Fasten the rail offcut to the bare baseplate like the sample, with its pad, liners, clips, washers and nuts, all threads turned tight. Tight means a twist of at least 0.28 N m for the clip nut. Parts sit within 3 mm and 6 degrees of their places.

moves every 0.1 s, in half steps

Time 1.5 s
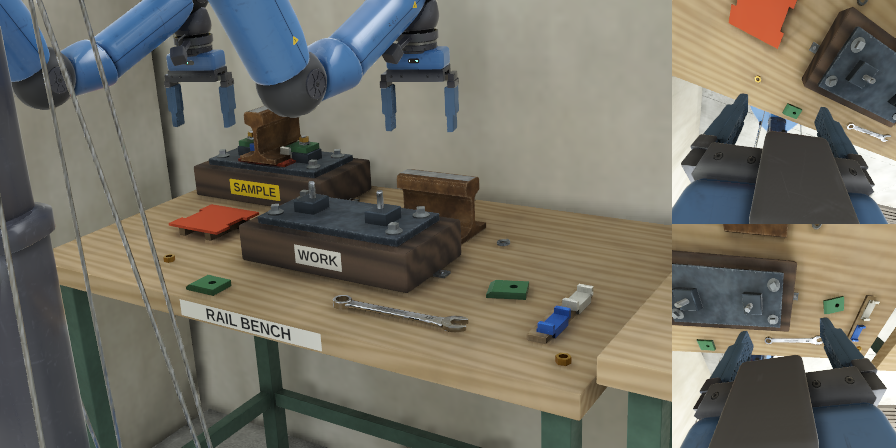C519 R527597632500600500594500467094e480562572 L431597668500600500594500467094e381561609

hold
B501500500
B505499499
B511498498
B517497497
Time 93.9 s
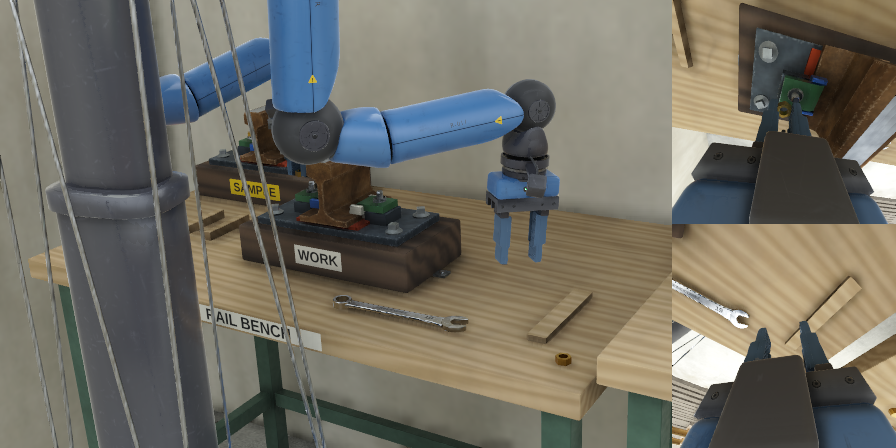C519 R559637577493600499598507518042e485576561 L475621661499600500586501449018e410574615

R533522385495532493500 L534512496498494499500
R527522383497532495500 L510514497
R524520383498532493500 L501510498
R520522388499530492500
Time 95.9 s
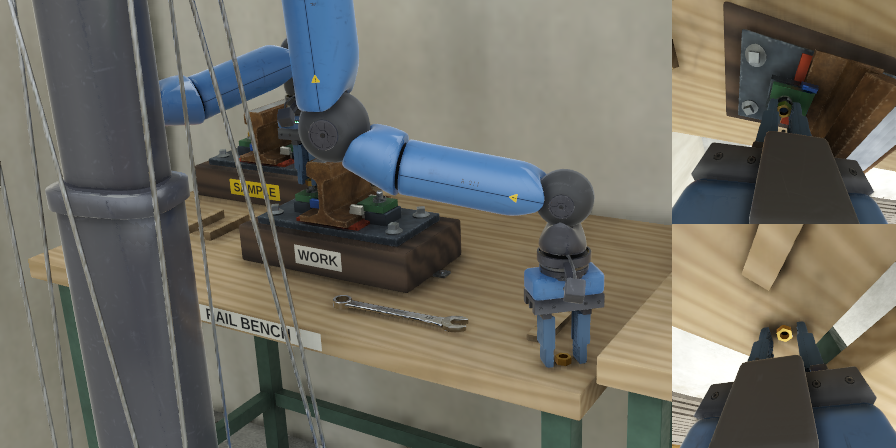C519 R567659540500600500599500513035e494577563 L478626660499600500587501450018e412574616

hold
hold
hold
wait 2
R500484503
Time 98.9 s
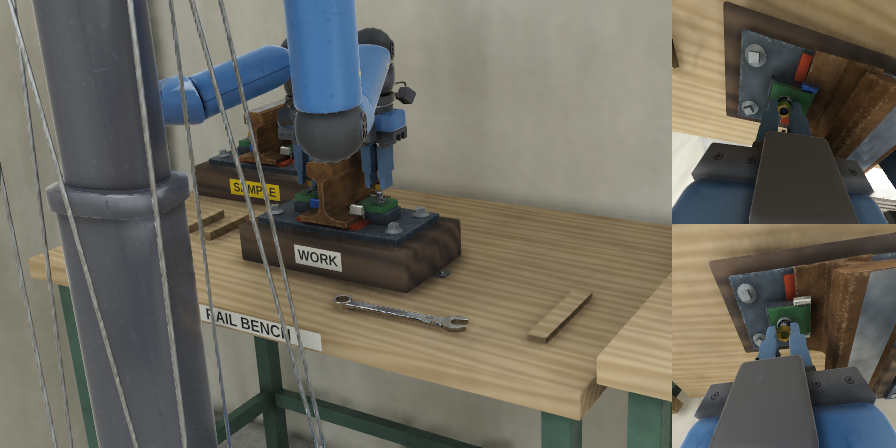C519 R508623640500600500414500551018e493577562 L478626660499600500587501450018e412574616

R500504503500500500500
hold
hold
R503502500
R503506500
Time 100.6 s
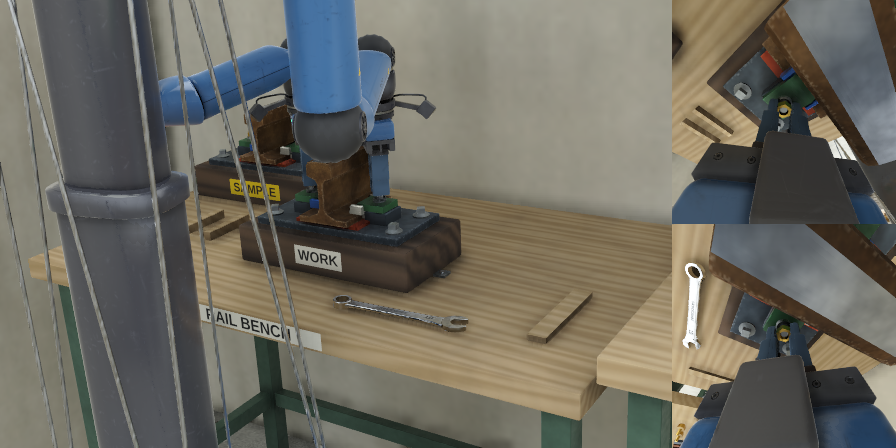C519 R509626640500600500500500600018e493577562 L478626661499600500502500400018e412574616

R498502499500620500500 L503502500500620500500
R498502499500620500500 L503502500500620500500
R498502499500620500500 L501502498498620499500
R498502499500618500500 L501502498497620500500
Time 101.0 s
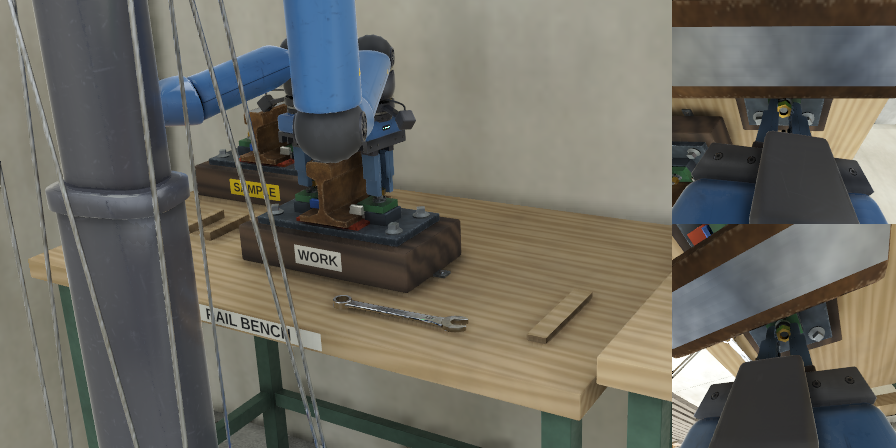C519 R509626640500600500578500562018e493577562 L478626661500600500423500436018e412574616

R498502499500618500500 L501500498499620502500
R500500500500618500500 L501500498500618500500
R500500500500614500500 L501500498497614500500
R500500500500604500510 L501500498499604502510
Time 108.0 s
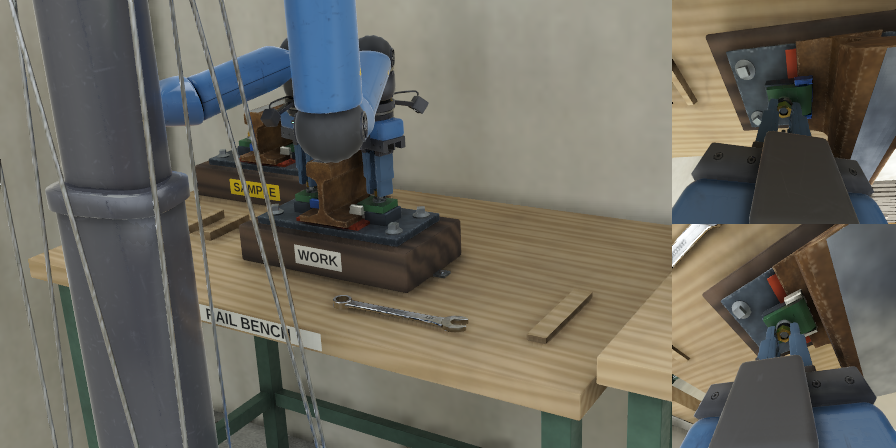C519 R509626640500600500447500585018e493577562 L478626661500600500555500416018e412574616

R498500499500618500500 L500500500499618502500
R500500500500618500500 L500500500500620500500
R500500500500618500500 L500500500500620500500
R500500500500620500500 L500500500500618500500
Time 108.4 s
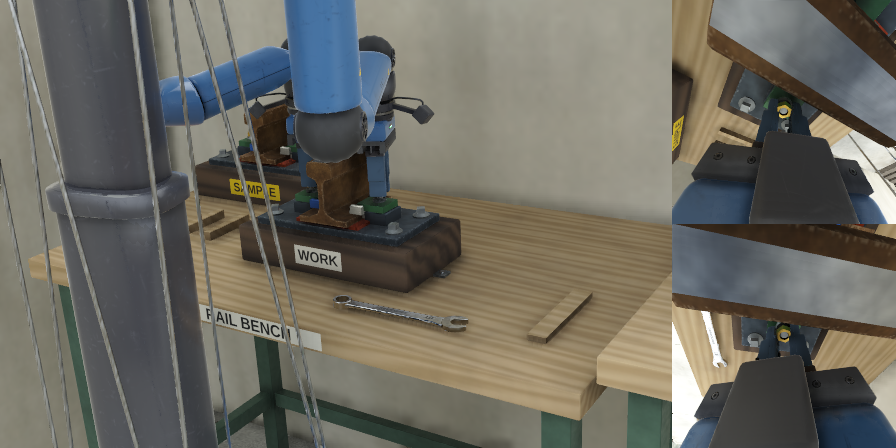C519 R509626640500600500533500594018e493577562 L478626661499600500468500405018e412574616

R500500500500620500500 L500500500498618499500
R500500500500618500500 L500500500500618500500
R500500500500618500500 L500500500500618500500
R500500500500618500500 L500500500499618502500
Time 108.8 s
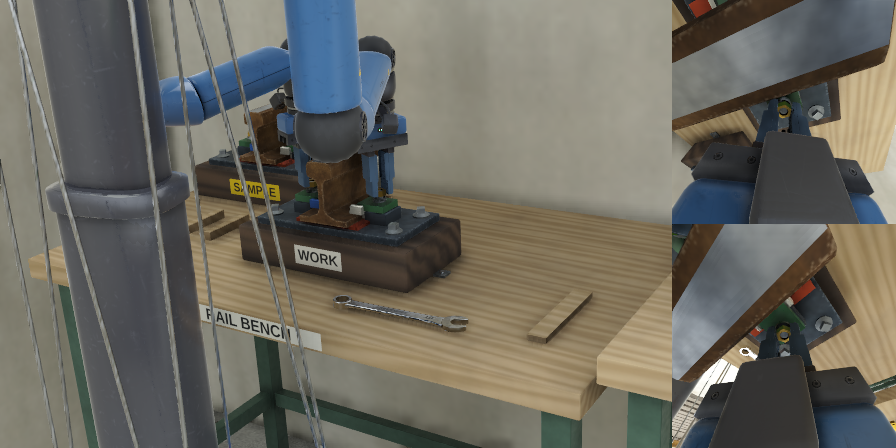C519 R509626640500600500594500533018e493577562 L478626661500600500406500466018e412574616

R500500500498618499500 L500500500499618502500
R500500500498614499500 L500500500499614502500
R500500500500602500510 L500500500500602500510
R500500500500566500500 L500500500500566500500
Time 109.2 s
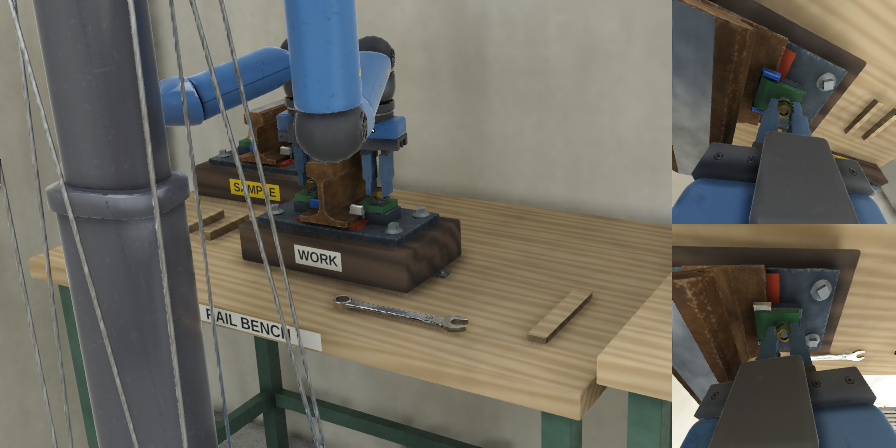C519 R509626640500600500590500456018e493577562 L478626661500600501409500543018e412574616

R500500500500530500500 L500500500499530502500
R500500500500510500500 L500500500499510502500
R500500500500494500500 L500500500500494500500
R500500500500450500500 L500500500500450500500
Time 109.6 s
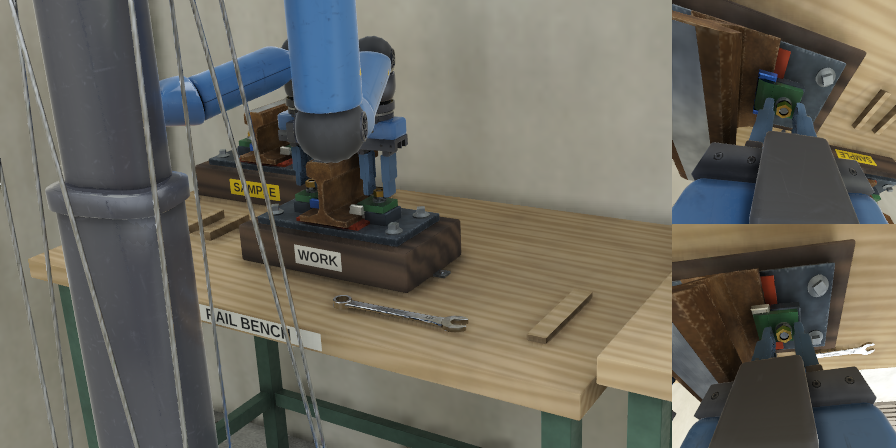C519 R509626640500600500590500456028e493577562 L478626661499600500410499543028e412574616

R500500500500406500500 L500500500500406500500
R500498500500386500500 L500498500501386498500
R500498500500382500500 L498498499501382498500
R500500500500382500500 L498500499500382500500
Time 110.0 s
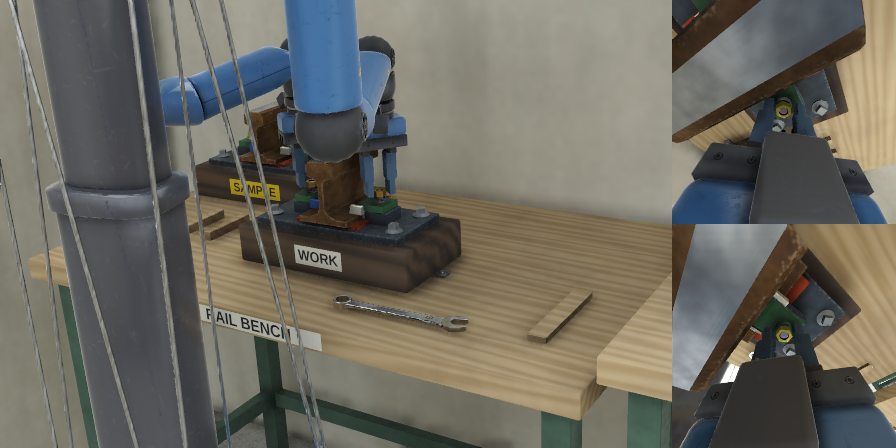C519 R509626640500600500592500538028e493577562 L478626661500600500408500460028e412574616

R500500500500382500500 L500500500500382500500
R500500500500382500500 L501500498500382500500
R500500500500382500500 L501500498500382500500
R500500500500380500500 L500500500500382500500
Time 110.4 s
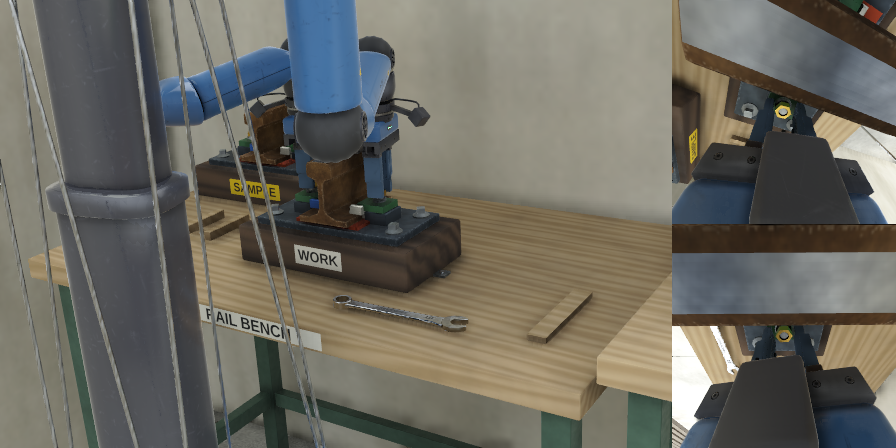C519 R509626640500600500528500596028e493577562 L478626661500600500474500404028e412574616

R498498499500380500500 L500500500502382501500
R498498499500382500500 L500498500500382500500
R500500500500384500500 L500498500500382500500
R500500500500388500500 L500500500500386500500
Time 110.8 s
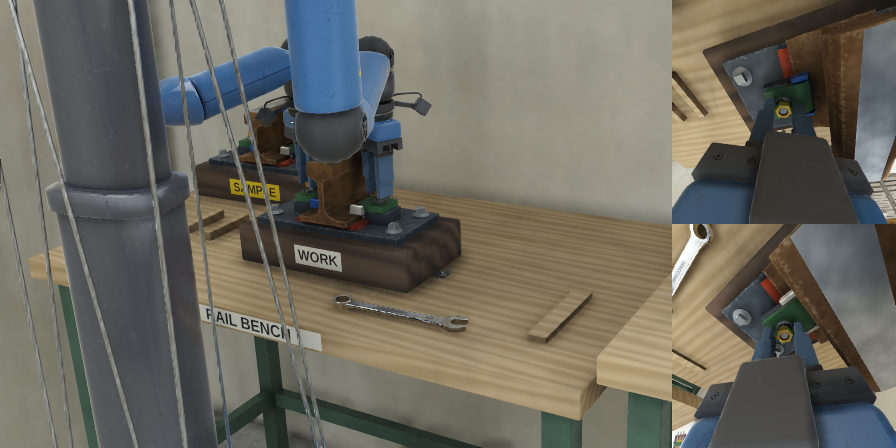C519 R508626640500600500443500582028e493577562 L478626661499600500559500419028e412574616

R500500500500398500484 L500500500500398500484
R500500500500432500500 L500500500500434500500
R500500500500470500500 L500500500500470500500
R500498500500490500500 L500500500500490500500
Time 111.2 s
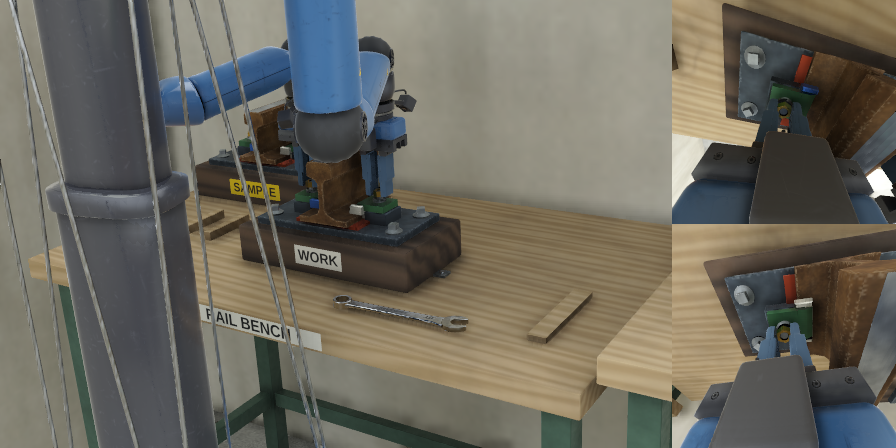C519 R509626640500600500414501551018e493577562 L478626661499600500587501450018e412574616

hold
hold
hold
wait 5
R500498500500550500500 L500498500500550500500
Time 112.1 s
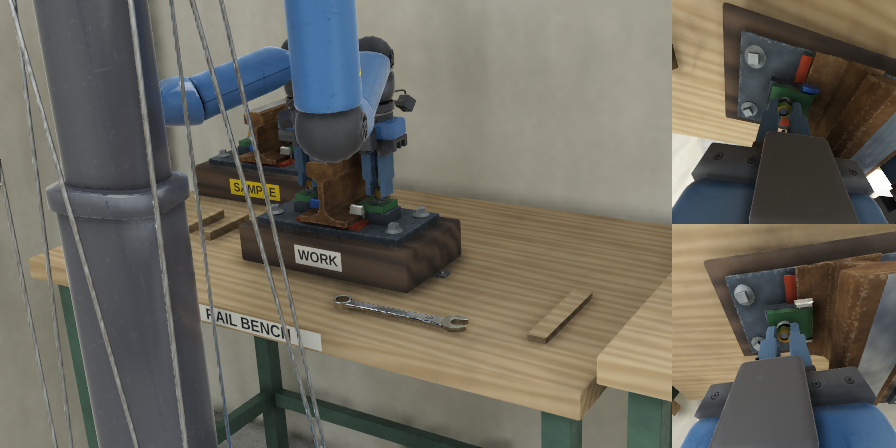C519 R509626640500600500416500555018e493577562 L478626661499600500584501446018e412574616

R500498500500600500500 L500500500500600500500
R500498500500618500500 L500500500500616500500
R500498500500618500500 L500500500500618500500
R500498500500618500500 L500500500500618500500
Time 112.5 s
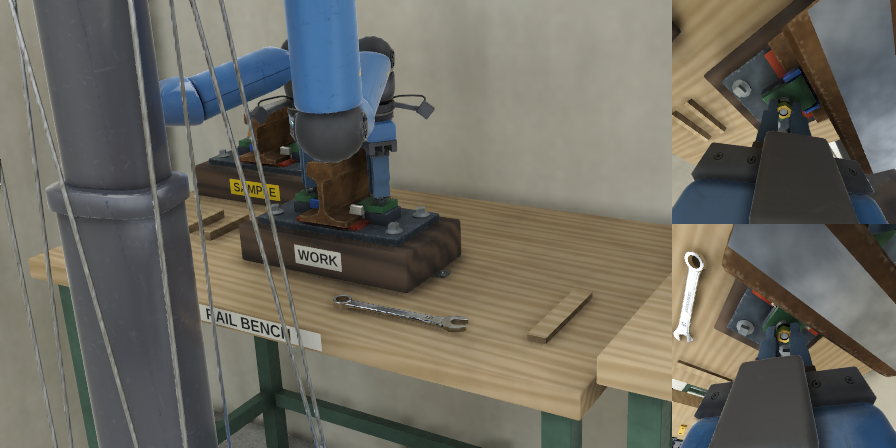C519 R509627640500600500489500599018e493577562 L478626661500600500512500401018e412574616

R500498500500618500500 L500500500500618500500
R500498500500618500500 L500500500499618502500
R500498500500618500500 L500500500499618502500
R500498500500618500500 L500500500498618499500
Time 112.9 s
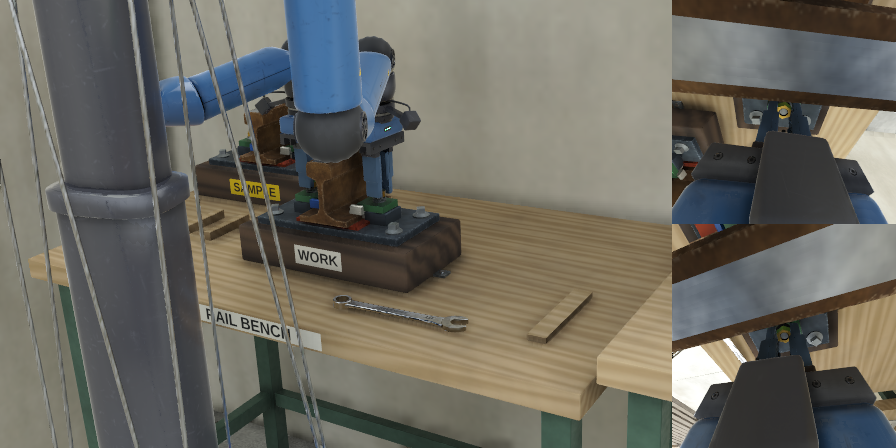C519 R509627640500600500571500571018e493577562 L478626661499600500430500428018e412574616

R500498500500618500500 L500500500498618499500
R500498500500618500500 L500500500500618500500
R500498500500618500500 L500500500500618500500
R500498500500614500500 L500500500499614502500
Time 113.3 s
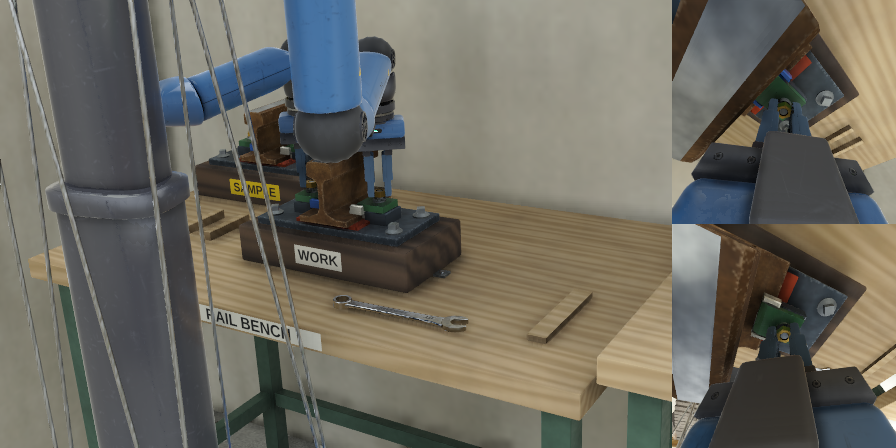C519 R509627640500600500599500489018e493577562 L478627661500600500400500509018e412574616

R500498500498602499510 L500500500500602500510
R498498499498566499500 L500500500500566500500
R498498499500530500500 L500498500500530500500
R498498499500510500500 L500498500500510500500
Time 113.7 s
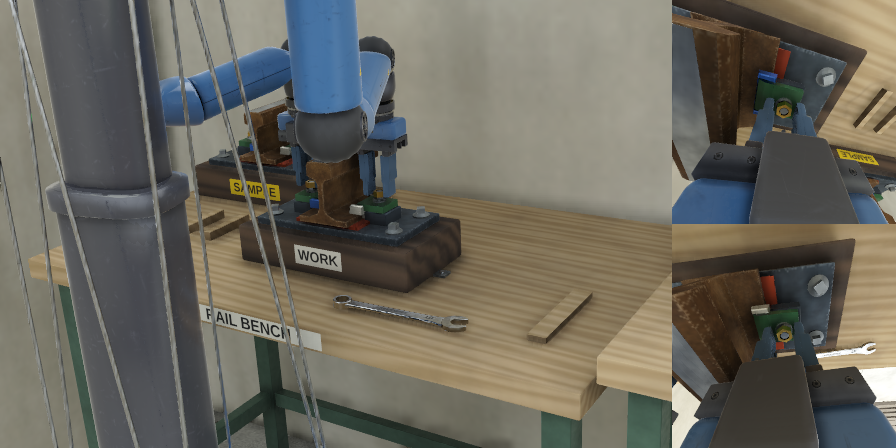C519 R509626640500600500586500449028e493577562 L478626661500600500413500549028e412574616

R500498500500494500500 L500500500500494500500
R500498500500450500500 L500500500500450500500
R500500500500406500500 L500500500500406500500
R500500500500386500500 L500500500500386500500
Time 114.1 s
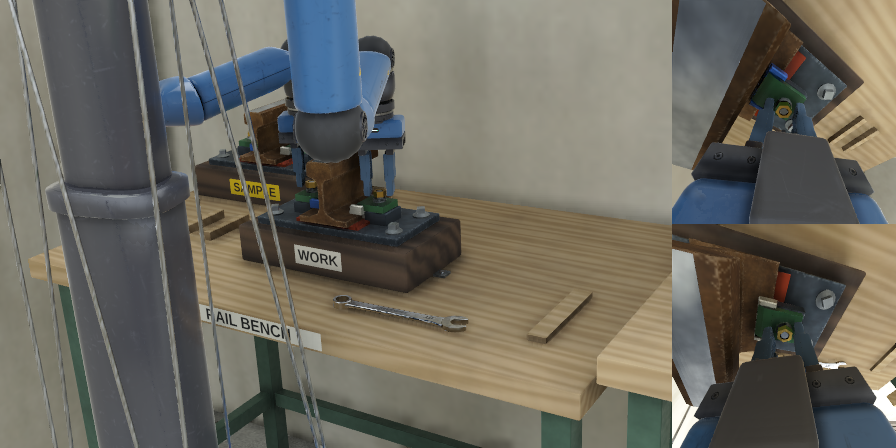C519 R508626640500600500600500494028e493577562 L478627661500600500400500504028e412574616

R501500498500382500500 L500500500500382500500
R500500500500382500500 L500498500500382500500
R500500500500382500500 L498498499500382500500
R500500500500382500500 L498500499500382500500
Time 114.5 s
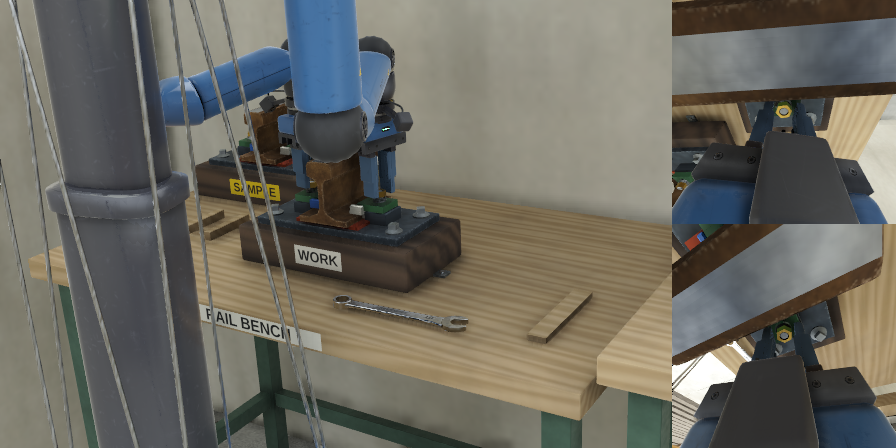C519 R509626640500600500575500566028e493577562 L478626661500600500426500432028e412574616

R498500499500382500500 L500500500500382500500
R498498499500382500500 L500500500502382501500
R500498500500380500500 L500500500502380501500
R500500500500382500500 L501500498500382500500
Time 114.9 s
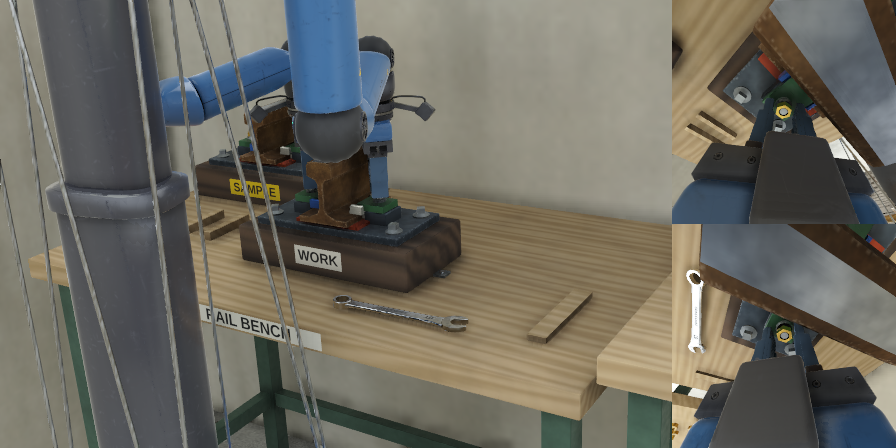C519 R508626640500600500483500599028e493577562 L478627661499600500518500402028e412574616

R500500500500384500500 L500498500500384500500
R500500500500386500500 L500498500500386500500
R500500500500398500484 L500500500501398498484
R500500500500434500500 L500500500500434500500
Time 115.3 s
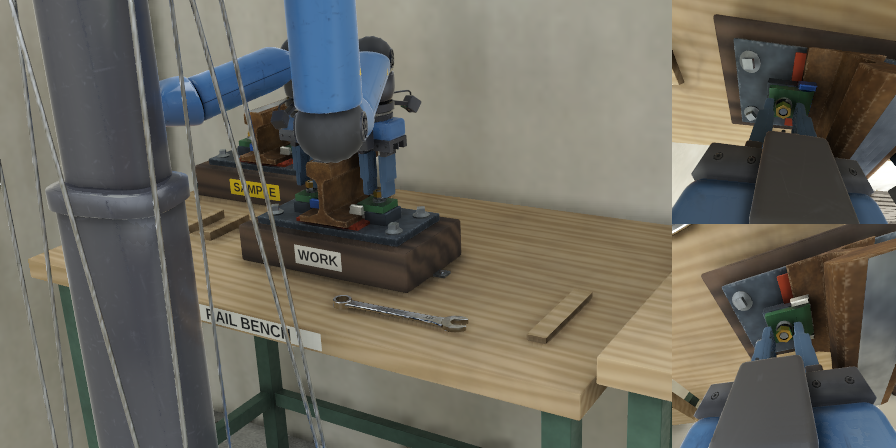C519 R508626640500600500418500558027e493577562 L478627661500600500582500443027e412574616

R500498500500470500500 L500500500500470500500
R500498500502490501500 L500498500500490500500
R500498500502506501500 L500498500500506500500
R500498500500550500500 L500500500500550500500
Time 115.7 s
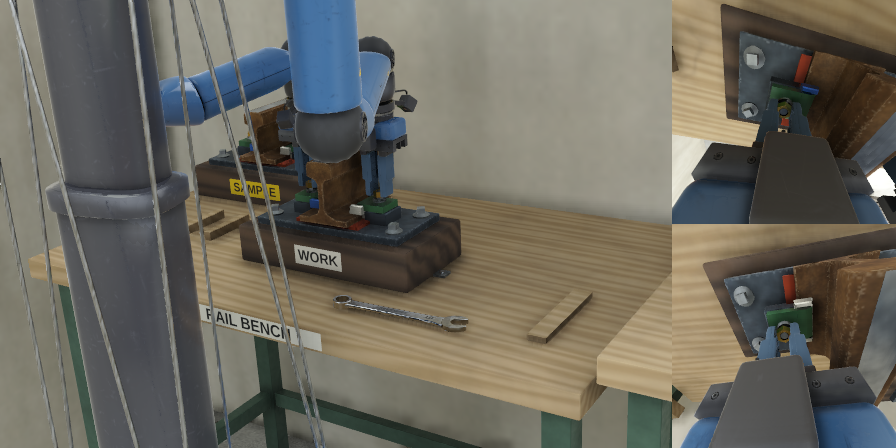C519 R509626640500600500418500557018e493577562 L478627661499600500583500444018e412574616

R500498500500594500500 L500500500500594500500
R500498500500614500500 L500500500500614500500
R500498500500618500500 L500500500500618500500
R500498500500618500500 L500500500500618500500
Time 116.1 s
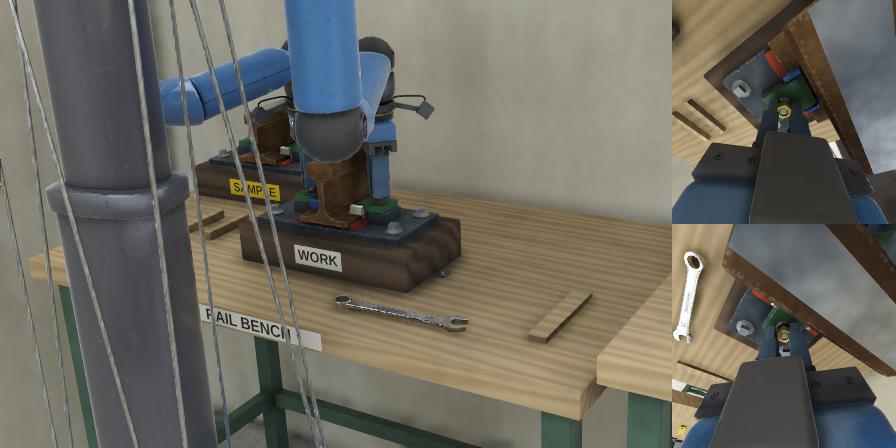C519 R508627640500600500489500599018e493577562 L478627661499600500512500401018e412574616

R500498500500618500500 L500500500500618500500
R500498500500618500500 L500500500500618500500
R500498500500618500500 L500500500500618500500
R500498500500618500500 L500500500499618502500
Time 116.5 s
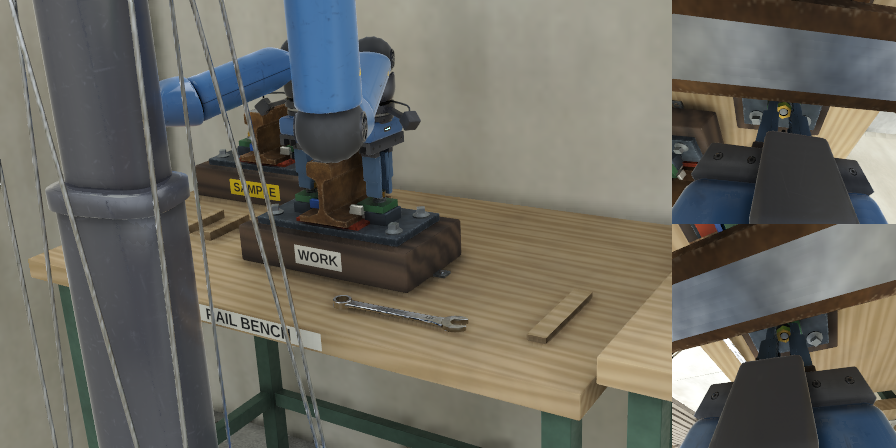C519 R509627640500600500571500571018e493577562 L478627661500600500430500428018e412574616

R500498500500620500500 L500500500499618502500
R500498500500620500500 L500500500498618499500
R500498500500618500500 L500500500498618499500
R498498499500612500500 L500500500500614500500
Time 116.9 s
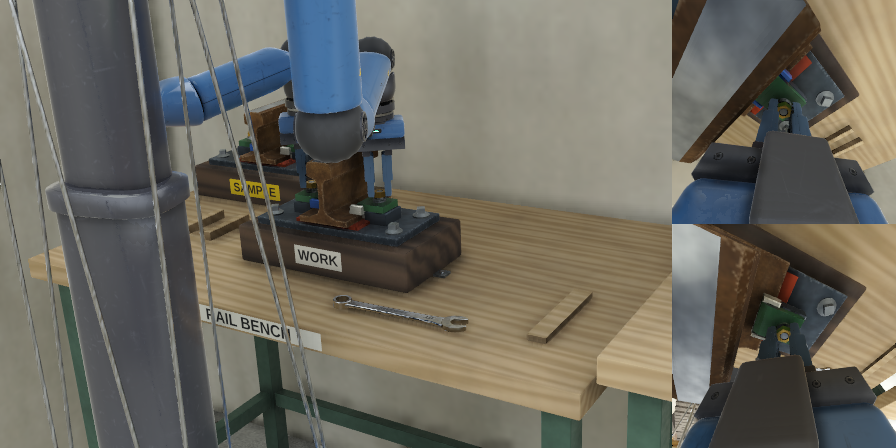C519 R509627640500600500599500489018e493577562 L478627661500600500400500509018e412574616

R498498499500600500510 L500500500500602500510
R498498499500566500500 L500498500500566500500
R498498499500532500500 L500498500500530500500
L500498500500510500500
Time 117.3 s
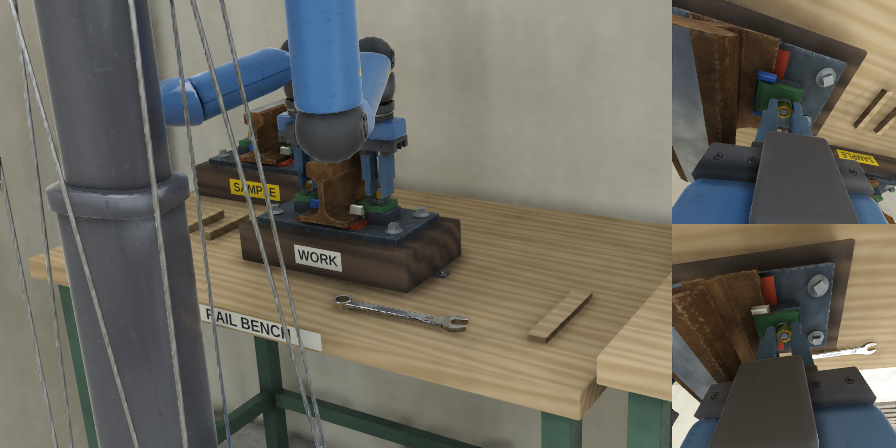C519 R509627640500600500586500449027e493577562 L478627661500600500413500549026e412574616

hold
hold
hold
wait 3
R500500500500450500500 L500500500500452500500
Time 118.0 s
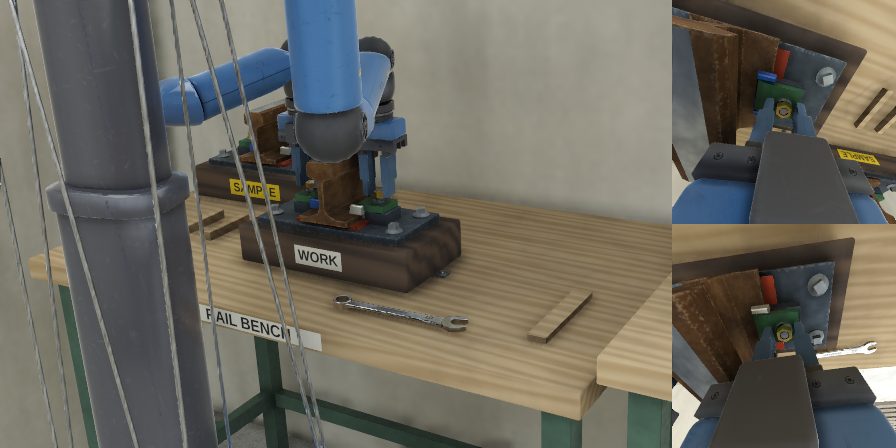C519 R508627640500600500586500449028e493577562 L478627661500600500413500549028e412574616

R500500500500400500500 L500500500500402500500
R500500500500384500500 L500500500500382500500
R500500500500384500500 L500500500500382500500
R500500500500382500500 L500500500500382500500
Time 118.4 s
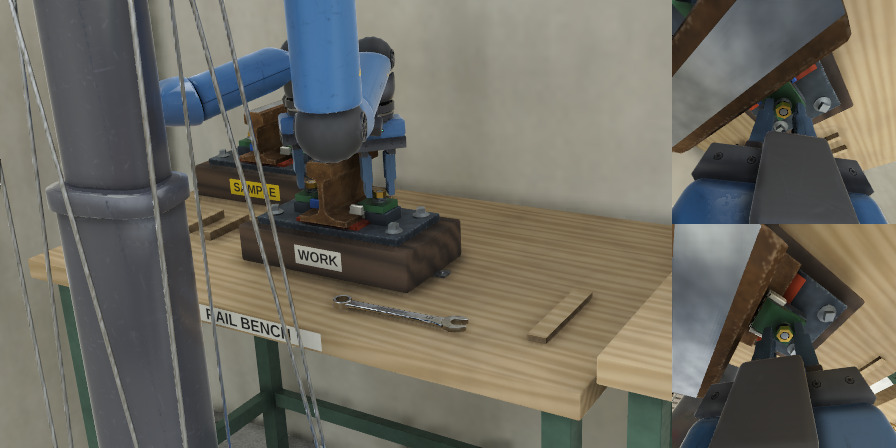C519 R508627640500600500596500527028e493577562 L478627661500600500404500471028e412574616

R500500500500380500500 L500498500500382500500
R500498500500382500500 L500498500500382500500
R500498500500382500500 L501500498502382501500
R500500500500382500500 L501500498502382501500
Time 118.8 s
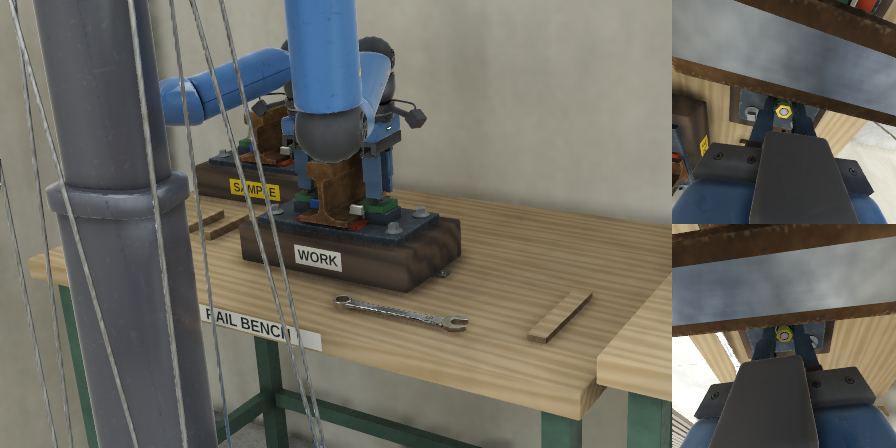C519 R508627640500600500538500592028e493577562 L478627661499600500463500407028e412574616

R500500500500382500500 L500500500500380500500
R500500500500382500500 L499498502500380500500
R500500500500382500500 L500500500500384500500
R500498500500386500500 L500500500501388498500
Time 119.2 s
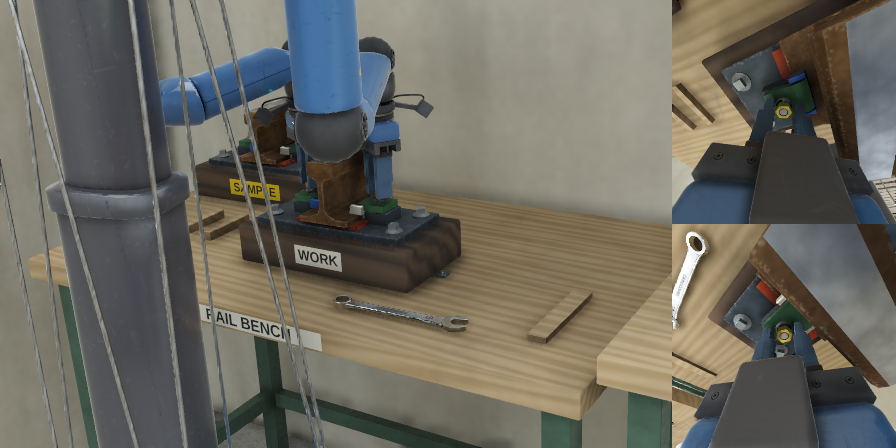C519 R509627640500600500452500588028e493577562 L478627661499600500549500413028e412574616

R500498500500398500484 L498500499500398500484
R498500499500434500500 L498498499500434500500
R500500497500470500500 L500498500500470500500
R501500498500490500500 L500500500500490500500
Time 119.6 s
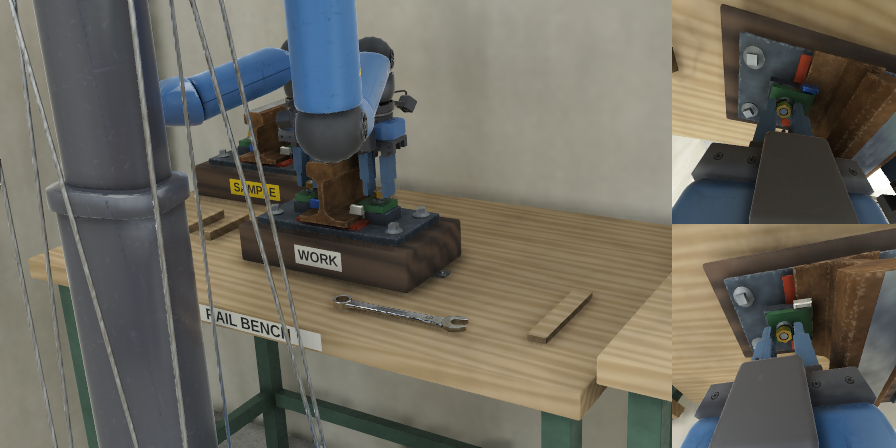C519 R508627640500600500414500552021e493577562 L478627661500600500586500449019e412574616

R500500500500506500500 L500500500500506500500
R500500500500550500500 L500500500500550500500
R500500500500594500500 L500500500500594500500
R500500500500614500500 L500500500500614500500
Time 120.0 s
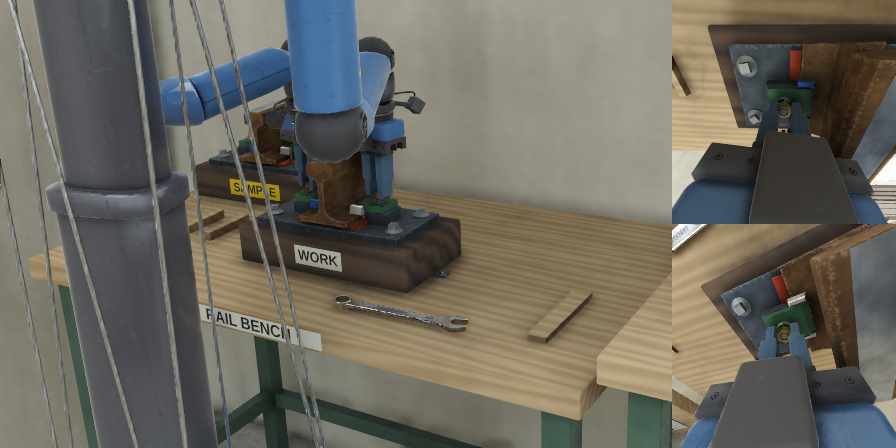C519 R508627640500600500438500578018e493577562 L478627661500600500563500422018e412574616

R500500500500618500500 L500500500500618500500
R500500500500618500500 L500500500500618500500
R500500500500618500500 L500500500500618500500
R501500498500618500500 L500500500499618502500
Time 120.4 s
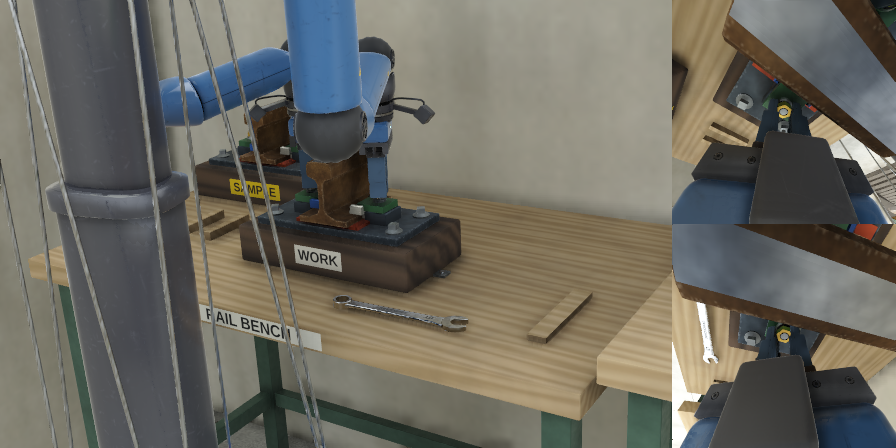C519 R508627640500600500522500597018e493577562 L478627661500600500479500402018e412574616

R501500498500620500500 L500500500499618502500
R501500498498620499500 L500500500500618500500
R501500498498618499500 L500500500500618500500
R501500498500618500500 L500500500500618500500
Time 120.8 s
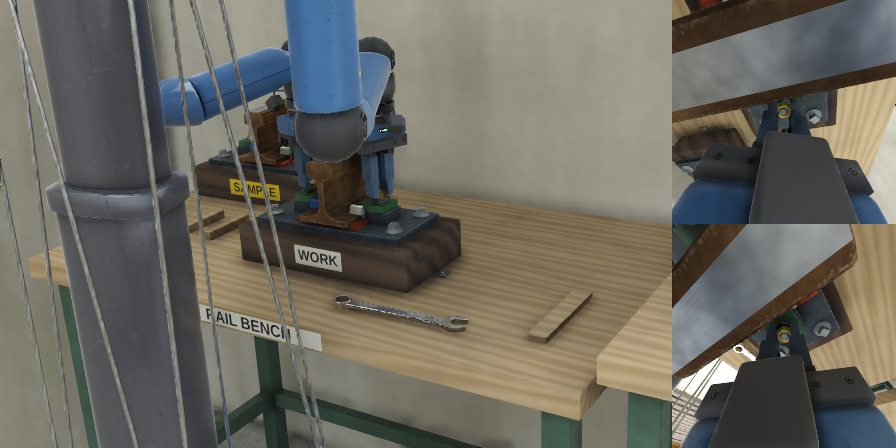C519 R508627640500600500590500543018e493577562 L478627661500600500411500455018e412574616

R500500497500618500500 L500500500499618502500
R500500497498612499500 L500500500499614502500
R500500497498600499510 L500500500500602500510
R500500497500568500500 L500500500500566500500
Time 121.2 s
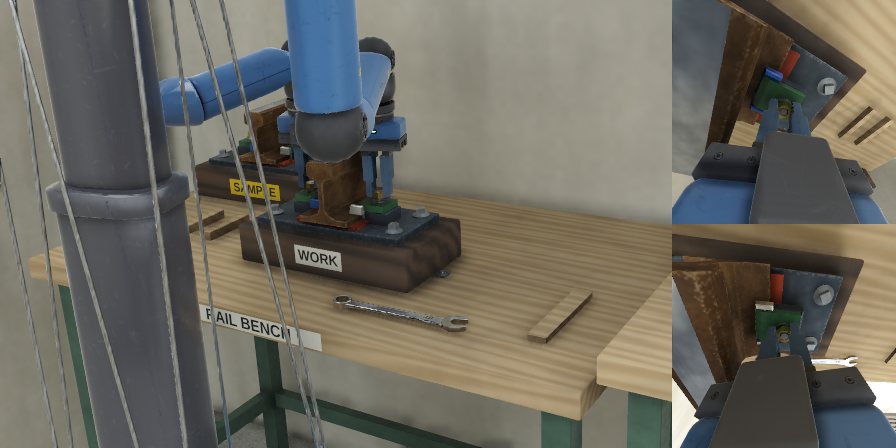C519 R509627640500600500592500462018e493577562 L478627661499600500407499537018e412574616

R498500499500532500500 L500500500500530500500
L500500500500510500500
R500498500500494500500 L500500500500494500500
R500498500500450500500 L500500500500450500500
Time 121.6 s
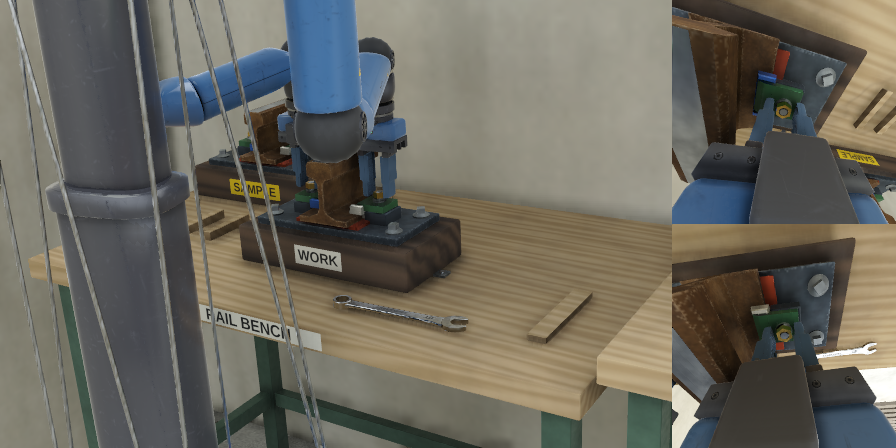C519 R508627640500600500587500451028e493577562 L478627661499600500412499547028e412574616

R500500500500404500500 L500500500500406500500
R500500500500386500500 L500500500500386500500
R500500500500382500500 L501498498500382500500
R500500500500382500500 L501498498500382500500
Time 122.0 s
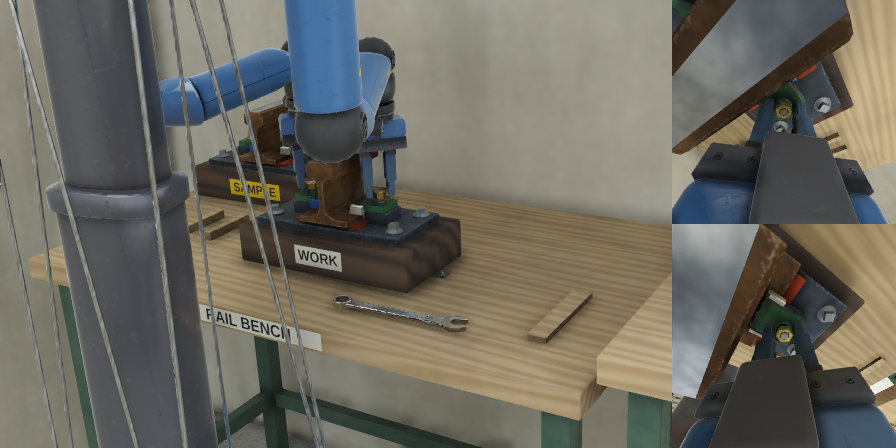C519 R509627640500600500599500517028e493577562 L478627661499600500402499482028e412574616

R500500500500382500500 L500500500500382500500
R500498500500382500500 L500500500502382501500
R500498500500382500500 L500500500502382501500
R500500500500382500500 L500500500501382498500
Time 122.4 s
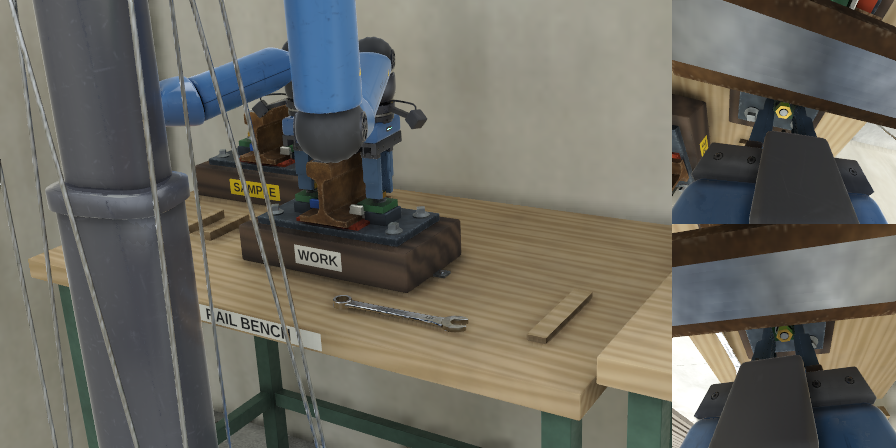C519 R509627640500600500539500592028e493577562 L478627661499600500463500407028e412574616

R500500500500380500500 L498500499501382498500
R500500500500380500500 L498498499500382500500
R498500499500384500500 L500498500500382500500
R498500499500388500500 L500500500500386500500
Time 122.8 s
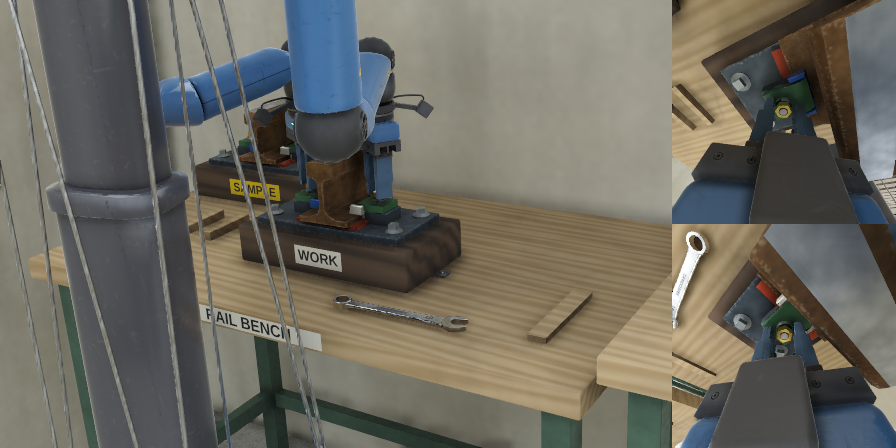C519 R508627640500600499452500588028e493577562 L478627661500600500549500413028e412574616

R500498500500398500484 L500500500500398500484
R500498500502432501500 L500500500500434500500
R500500500502470501500 L500500500500470500500
R500500500500490500500 L500500500500490500500
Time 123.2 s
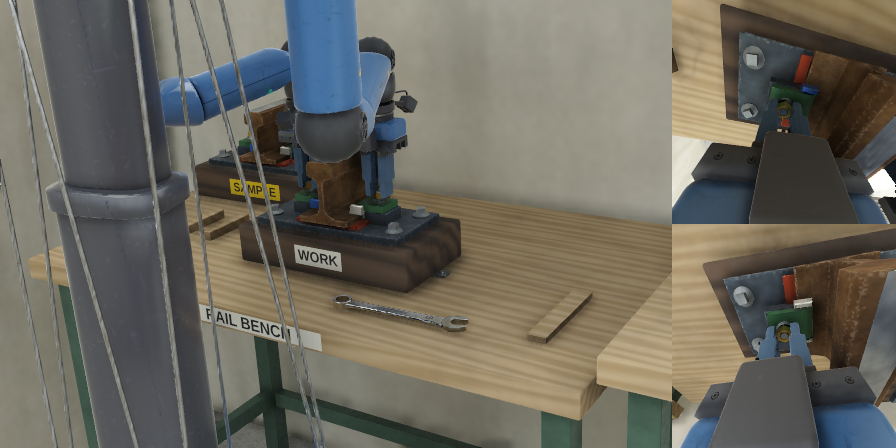C519 R509627640500600500414500552018e493577562 L478627661499600500586501449018e412574616

R500500500
L500500500500500500500
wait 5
R500502500
hold
hold
R500502500500550500500 L500500500500550500500
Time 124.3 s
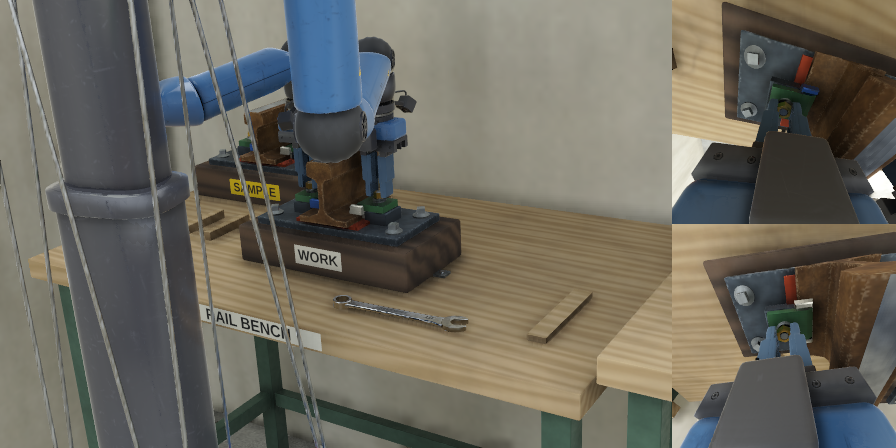C519 R509627640500600500414500551018e493577562 L478627661499600500587501450018e412574616

R500502500500600500500 L500500500500600500500
R500502500500618500500 L500500500500616500500
R500502500500620500500 L500500500500618500500
R500502500500620500500 L500500500499618502500
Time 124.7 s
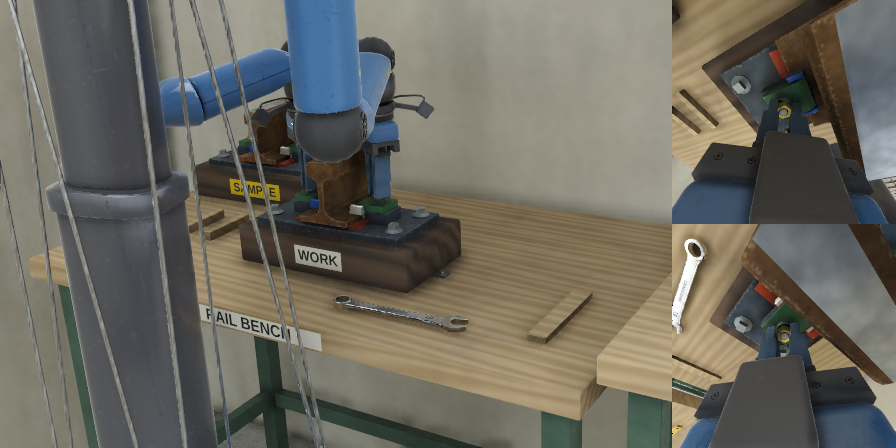C519 R508627640500600500478500598018e493577562 L478627661500600500523501403018e412574616

R500502500498618499500 L500500500499618502500
R500502500498618499500 L500500500500618500500
R500502500500618500500 L500500500498618499500
R501502498500620500500 L500500500497618500500
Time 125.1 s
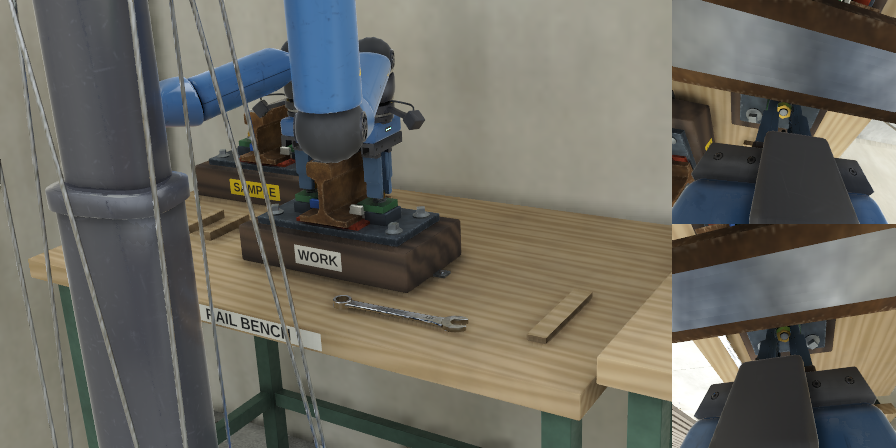C519 R508627640500600500562500578018e493577562 L478627661500600500439500421018e412574616

R501502498500620500500 L500500500499618502500
R500502497500618500500 L500500500500618500500
R500502497500618500500 L500500500500618500500
R498502499500614500500 L500500500500614500500
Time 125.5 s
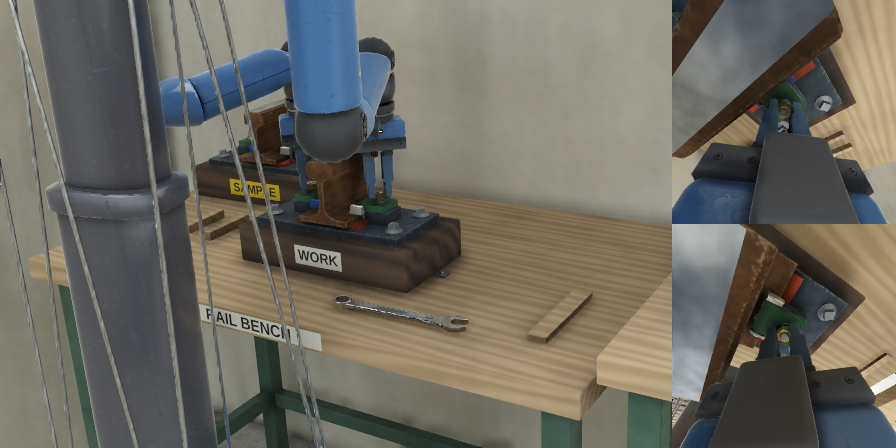C519 R509627640500600500600500500018e493577562 L478627661500600500400500498018e412574616

R498502499500602500510 L500500500500602500510
R498502499500566500500 L500500500499566502500
R498502499500530500500 L500500500499530502500
R498502499500510500500 L500498500500512500500
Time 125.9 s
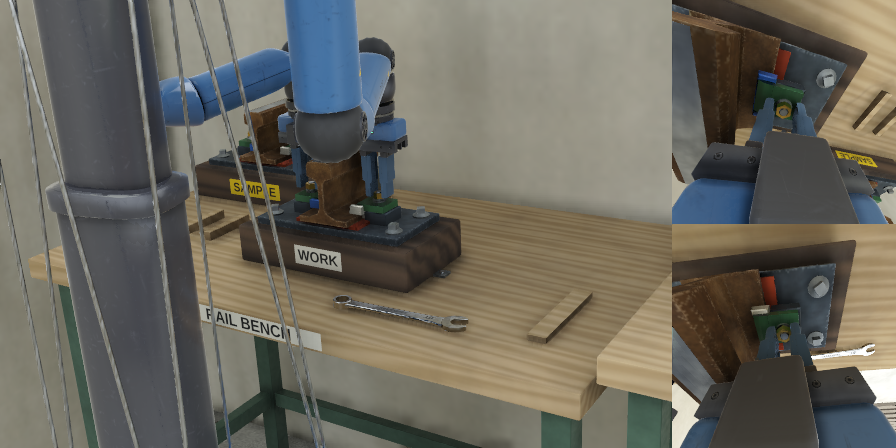C519 R509627640500600500586500450027e493577562 L478627661499600500413499548028e412574616

R500500500500494500500 L500498500500494500500
R500500500500450500500 L500500500500450500500
R500500500500406500500 L500500500500406500500
R500500500500386500500 L500500500500386500500
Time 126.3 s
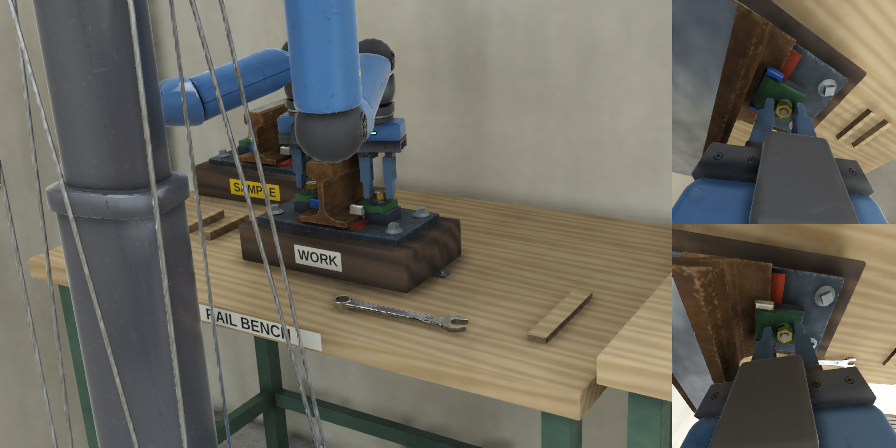C519 R508627640500600500599500483028e493577562 L478627661499600500401499515028e412574616

R500498500500382500500 L500500500502382501500
R500498500500380500500 L500500497502382501500
R500500500500380500500 L500500497501382498500
R500500500500382500500 L500500500501380498500
